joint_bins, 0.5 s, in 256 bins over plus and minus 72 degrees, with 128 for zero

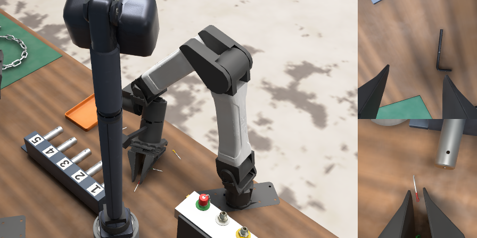R joints 41 12 128 53 62 69, 146 -67 17, -46 23 -86, 51 86 -4, 17. L joints -1 27 74 81 87 1, 398 293 109, -5 -6 -100, -3 100 -6, 75. Camera -608 19 976, 69 -17 -70, -19 -98 4

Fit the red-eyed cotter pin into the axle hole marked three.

128 129 129 127 127 128 58 128 128 128 128 128 128 255
